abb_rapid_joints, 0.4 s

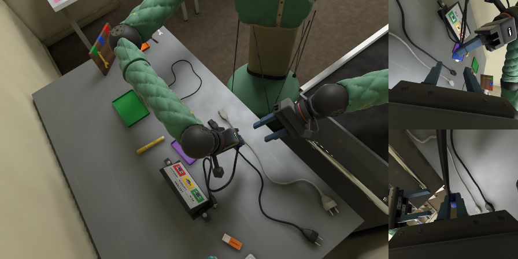R joints 85 24 -84 81 -59 89 -155, 798 47 141, -47 38 -79, 38 -73 -57, 13. L joints 96 58 -102 119 91 -27 57, 748 113 165, 37 -73 -58, -22 -67 71, 52. Torso joints 584. Camera 1122 140 885, -39 -29 -87, -35 93 -16
T_ROB_R: MoveAbsJ [84.9,24.2,-83.9,81.0,-58.6,88.7,-155.0], vmax, fine, tool0;
T_ROB_R: g_MoveTo 13.1;
T_ROB_L: MoveAbsJ [96.2,57.5,-102.2,119.3,91.3,-27.3,57.1], vmax, fine, tool0;
T_ROB_L: g_MoveTo 51.9;
Set_torso [583.9];

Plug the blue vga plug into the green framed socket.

T_ROB_R: MoveAbsJ [86.9,28.2,-85.9,86.4,-70.1,82.9,-161.8], vmax, fine, tool0;
T_ROB_R: g_MoveTo 0.1;
T_ROB_L: MoveAbsJ [98.2,64.3,-99.5,120.8,102.1,-32.0,47.1], vmax, fine, tool0;
Set_torso [581.6];
